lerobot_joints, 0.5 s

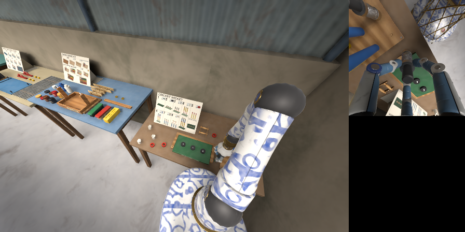R joints 29 32 2 136 -8 11 -114, 339 -144 160, 0 -1 -100, -9 100 -1, 27, tips 0 -21 146, 19 12 147, -19 11 146. Torso joints 576. Base. Camera 19 153 918, 66 2 -75, 2 -100 0
{"j1.pos": 29.2, "j2.pos": 32.3, "j3.pos": 2.4, "j4.pos": 136.0, "j5.pos": -8.3, "j6.pos": 11.4, "j7.pos": -114.4, "grip.pos": 19, "thumb_x.pos": 0.0, "thumb_y.pos": -20.9, "thumb_z.pos": 146.2, "index_x.pos": 19.1, "index_y.pos": 11.5, "index_z.pos": 146.6, "middle_x.pos": -18.7, "middle_y.pos": 10.7, "middle_z.pos": 146.3, "t1.pos": 575.6, "forward.pos": 0.0, "left.pos": 0.0, "turn_left.pos": 0.0}

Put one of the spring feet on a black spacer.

{"j1.pos": 5.8, "j2.pos": 29.9, "j3.pos": 1.2, "j4.pos": 134.4, "j5.pos": -3.2, "j6.pos": 15.9, "j7.pos": -105.1, "grip.pos": 9, "thumb_x.pos": 0.0, "thumb_y.pos": 0.7, "thumb_z.pos": 134.5, "index_x.pos": -8.7, "index_y.pos": -5.5, "index_z.pos": 127.7, "middle_x.pos": 8.1, "middle_y.pos": -4.2, "middle_z.pos": 128.5, "t1.pos": 575.4, "forward.pos": -0.2, "left.pos": -0.2, "turn_left.pos": 0.0}
